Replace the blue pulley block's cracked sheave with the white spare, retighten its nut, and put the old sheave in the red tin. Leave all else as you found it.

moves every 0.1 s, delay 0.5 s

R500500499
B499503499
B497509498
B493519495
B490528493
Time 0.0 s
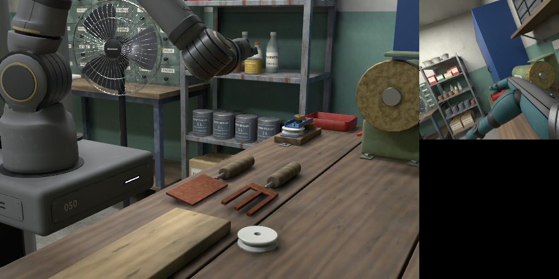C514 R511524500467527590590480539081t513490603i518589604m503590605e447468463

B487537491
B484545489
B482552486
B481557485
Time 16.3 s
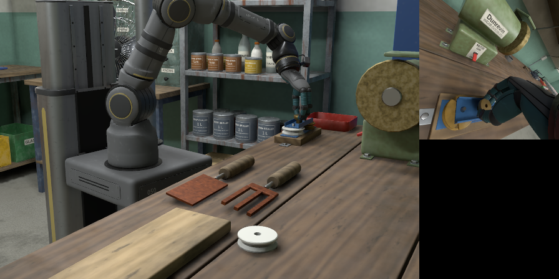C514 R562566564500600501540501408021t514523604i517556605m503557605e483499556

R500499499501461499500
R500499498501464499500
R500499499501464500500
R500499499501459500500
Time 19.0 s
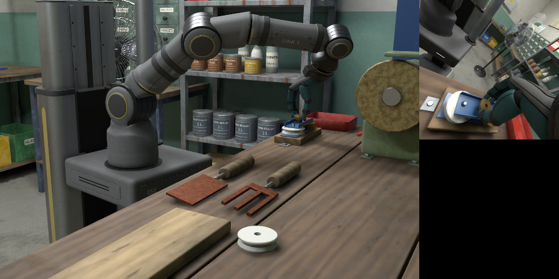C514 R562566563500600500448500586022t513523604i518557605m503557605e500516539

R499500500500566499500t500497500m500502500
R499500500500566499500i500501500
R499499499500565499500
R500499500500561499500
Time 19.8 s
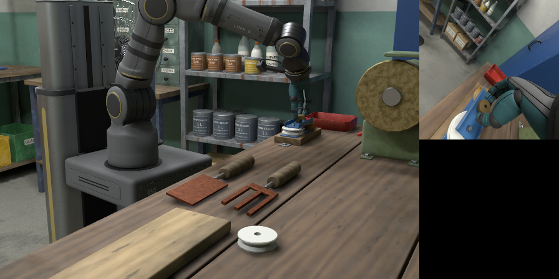C514 R561565564499600499560501580032t512517604i518562605m503562605e474496548

R501499500500536499500
R500500501500539499500
R501500500500544500500
R502499499500552499500
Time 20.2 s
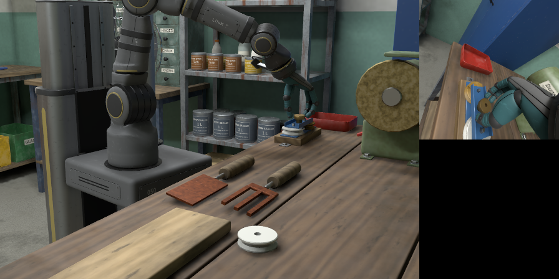C514 R561565564499600500597501523033t512517604i518562605m503562605e463493559

R503498497500560499500
R503497497499564498500
R502498497499566499500
R501499498499566499500
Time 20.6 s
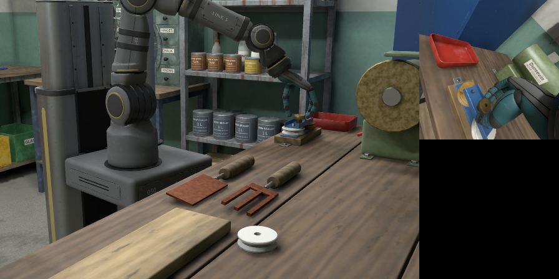C514 R561566564499600500598501480033t512517604i518562605m503562605e462493562

R500501498499567500500
R499501498499566501500
R498502498499563501500
R498501499499544501500
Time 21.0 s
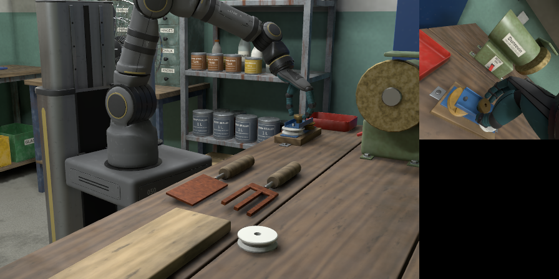C514 R562565564499600502564502424033t512517604i518562605m503562605e472495557

hold
R499500499500507501500
hold
hold
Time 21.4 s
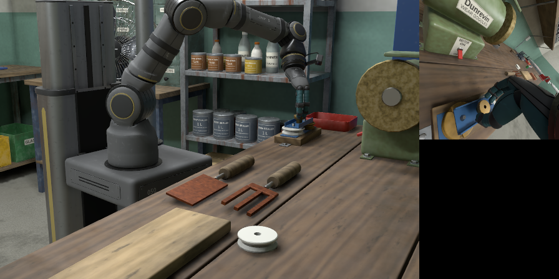C514 R563565564501600501490501400033t512517604i518562605m503562605e492504557

R500501499501500500500t501502500i500498500m500498500
R500502499t501508500i500492500m500492500
Rt500504500i500496500m500497500
R499501499500496500500t500505500i500498500
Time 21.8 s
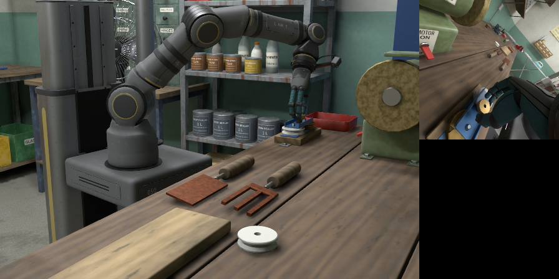C514 R562565564501600499454500411033t512517604i518562605m503562605e500511559

R499500500500478500500t501509498i500495499m500498499e487489494
R499499500500457500500t501514496i500491497m500496498
R499499500500442500500t501510497i500493498m500497499
R499498500500436500500i499493498m500496499
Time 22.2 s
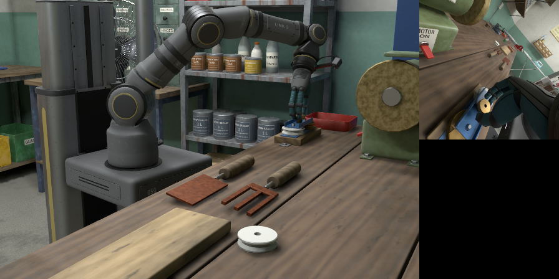C514 R562566564500600500453500412028t513519604i518559605m503560605e500511559

R499498500500435500500t500511497i499492498
R498498500500435500500t500513497m501495499
R498499500500435500500t500514496i500491498
R498499500500436500500
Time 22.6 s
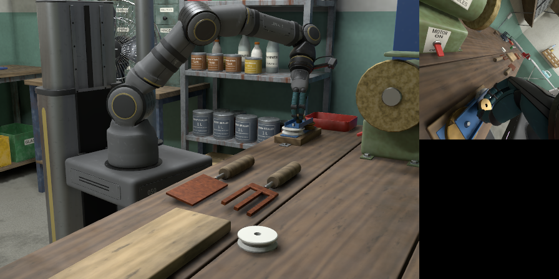C514 R562566564500600501474501403021t514523604i518557605m503558605e496507557

R498499500500441500500i500490497m500494498
R498499500500448499500
R499499499500455499500
R500499499500461499500
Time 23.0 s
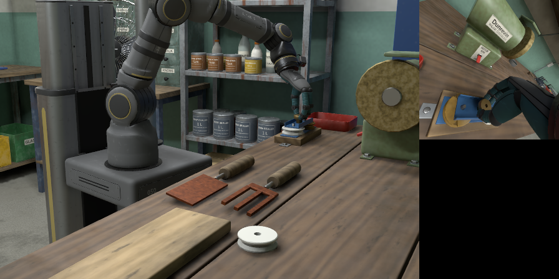C514 R562566564499600501549501413021t514523604i517557605m503557605e478497556

R500499499501464499500
R500499499501464500500
R500499499501459500500
R500499499501453500500
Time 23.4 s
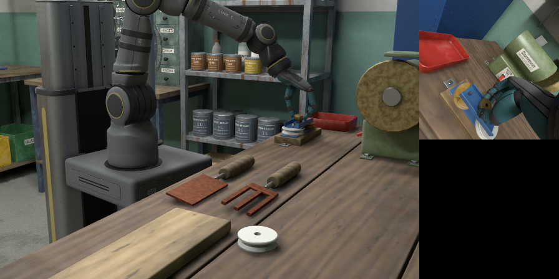C514 R562566564498600500595502467020t514525604i518557605m503558605e463493561

R500499499501445500500
R500499499501439500500
R500499498500436500500
R499499498500435499500
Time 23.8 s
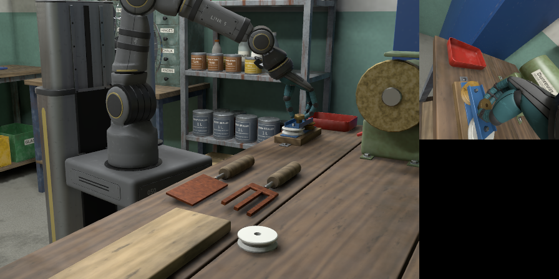C514 R561566564499600499599501512020t513525604i518557605m503558605e462493561

R500499498500435499500
R500499498501434500500
R500499498500434501500
R500499498500438500500
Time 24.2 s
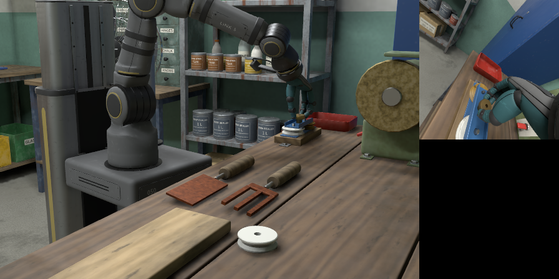C514 R561566564499600499574501568021t513524604i518556605m503557605e470495552

R500499499499457500500
Rt499515496i499492498
R499499499499493500500
hold
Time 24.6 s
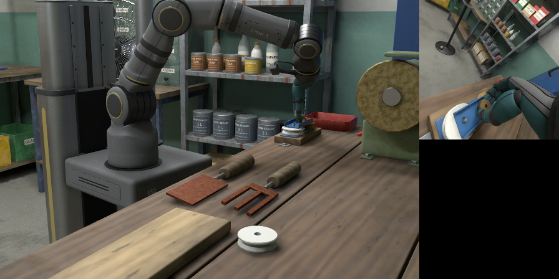C514 R561566564501600500504500600021t514523604i518556605m503557605e486505539

hold
R500498500t500511497i500493498m501496499
R500497500500504500500t500504499i500498499m500499499
R499497500500522500500t500499500i500501500m500501500
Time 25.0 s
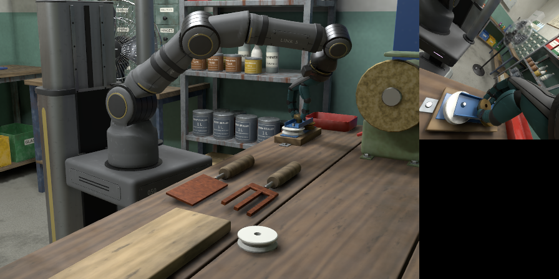C514 R562566563501600500450500586021t513523604i518556605m503557605e499515539

R499498500500542500500t500499500i500501500
R499498500500558500500t500499500i500502500m500502500
R499499500501564500500t500498500i500502500m500503500
R499499500501566500500t500497500i500503500m500504500
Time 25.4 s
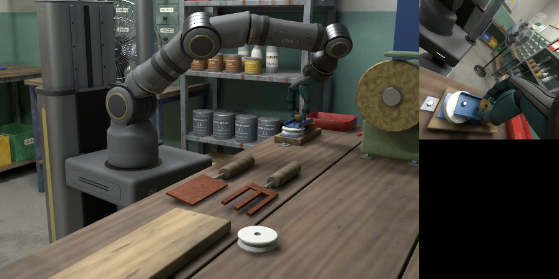C514 R562566563501600500449501586021t513523604i518556605m503557605e500516539

R499499500500566499500m500502500
R499500500500566499500
R499500499500565499500t500498500m500501500
R500500499500560499500i500501500
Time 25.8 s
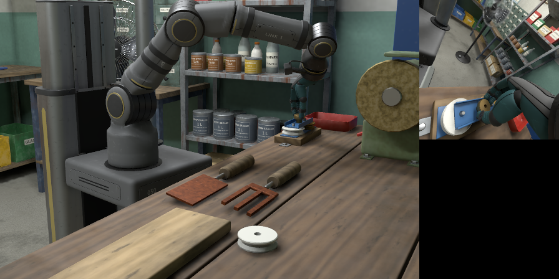C514 R562565564500600499495501600026t513520604i518558605m503559605e491508538

R500499499500554499500
R501498500500547499500
R501498500500541499500
R501498501500537499500
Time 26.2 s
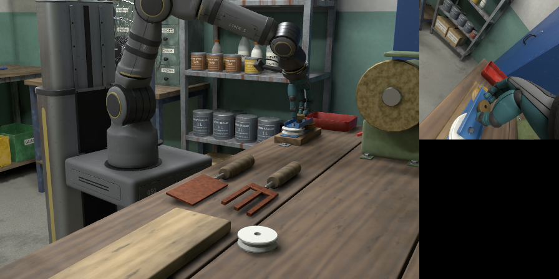C514 R561565564499600499568501573031t512518604i518561605m503562605e473496548

R501499501500536500500
R501499500500539500500i500501500
R501499499500544500500
R501499499500552499500
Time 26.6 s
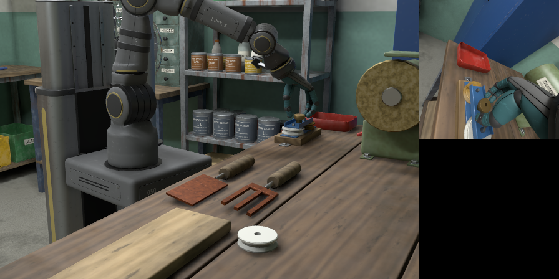C514 R561565564499600499598501517033t512517604i518562605m503563605e463493560

R502498498499559498500
R503498497499564498500
R503498497499566499500
R501500497499567500500
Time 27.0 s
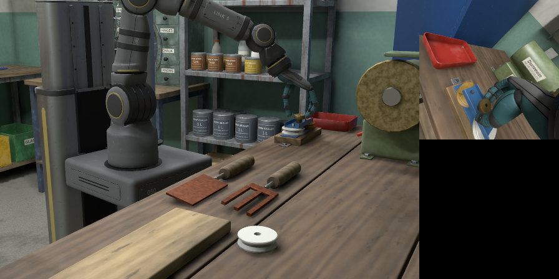C514 R561565564498600500596502473033t512517604i518562605m503563605e462493562

R500501498499566500500e560532498
R499502498499566501500
R498501498500562501500
R498501499500544501500
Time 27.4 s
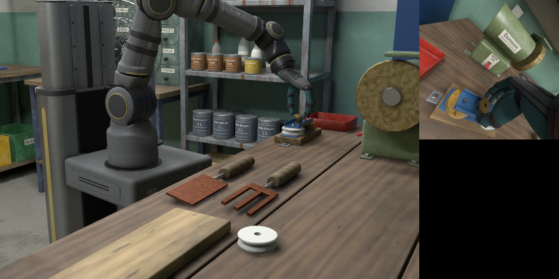C514 R562565564499600501556501417034t512516604i518563605m503563605e472495557

R498501499500523501500
hold
hold
hold
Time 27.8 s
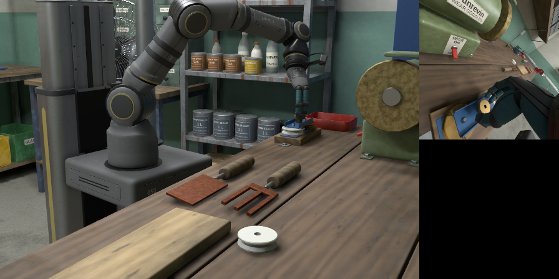C514 R563565564501600501481501402034t512516604i518563605m503563605e492505556

R500501500t500503500i500498500m500498500
Rt500508500i500492500m500492500
R500501499t500506500i500493500m500494500
R500500499499496500500t501505499i500498500m500499500
